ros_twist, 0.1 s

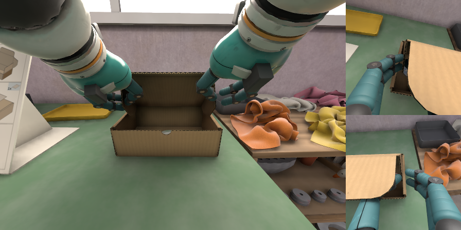R 464 -96 987, 77 -2 -64, -1 -100 3, 7, tips 0 -12 145, 12 12 146, -12 13 147. L 486 113 969, 80 3 -59, 12 -99 11, 0, tips 0 8 144, 12 -6 146, -12 -7 147. Base. Head 0 22. Camera 200 1 1050, 93 0 -37, 0 -100 0

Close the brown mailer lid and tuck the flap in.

right_twist: {linear: {x: 0.002, y: -0.168, z: 0.042}, angular: {x: 0.28, y: 0.82, z: -0.14}}
right_gripper: {position: 0.043}
right_thumb: {thumb_x: 0.000, thumb_y: -0.037, thumb_z: -0.001}
right_index: {index_x: 0.000, index_y: 0.034, index_z: 0.003}
right_middle: {middle_x: 0.000, middle_y: 0.036, middle_z: 0.000}
left_twist: {linear: {x: 0.000, y: 0.000, z: 0.000}, angular: {x: 0.00, y: 0.00, z: 0.00}}
left_gripper: {position: 0.000}
left_thumb: {thumb_x: 0.000, thumb_y: 0.000, thumb_z: 0.000}
left_index: {index_x: 0.000, index_y: 0.000, index_z: 0.000}
left_middle: {middle_x: 0.000, middle_y: 0.000, middle_z: 0.000}
cmd_vel: {linear: {x: 0.000, y: 0.000}, angular: {z: 0.00}}
head: {pan: 0.00, tilt: 0.00}
